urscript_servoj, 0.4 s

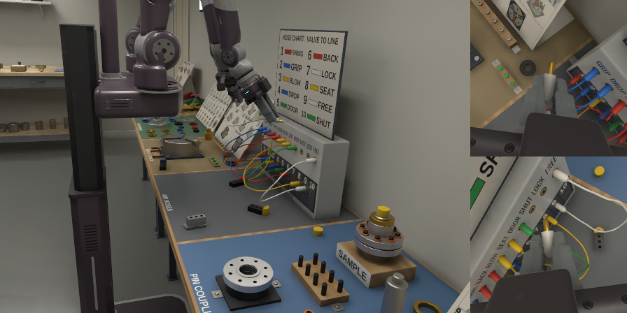R joints -10 1 45 121 54 -28 3, 409 -212 299, 52 -28 -80, -70 -69 -21, 14. L joints -35 23 16 126 98 -35 -26, 398 105 302, 43 39 -82, 67 -75 0, 14. Torso joints 917. Base. Camera -76 -1285 550, 31 90 -31, 95 -31 4
servoj([-0.1817, 0.0115, 0.7865, 2.1203, 0.9354, -0.4835, 0.0606]) # right
rq_move(218) # right
servoj([-0.6111, 0.4080, 0.2773, 2.1993, 1.7112, -0.6057, -0.4499]) # left
rq_move(218) # left
set_torso([0.917])
set_base([0.000, 0.000, 0.0000])

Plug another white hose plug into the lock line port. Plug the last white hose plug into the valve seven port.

servoj([-0.1894, 0.0126, 0.7831, 2.1232, 0.9449, -0.4868, 0.0581]) # right
rq_move(255) # right
servoj([-0.6073, 0.4036, 0.2806, 2.2027, 1.7027, -0.6032, -0.4440]) # left
rq_move(255) # left
set_base([0.020, -0.050, 0.0000])
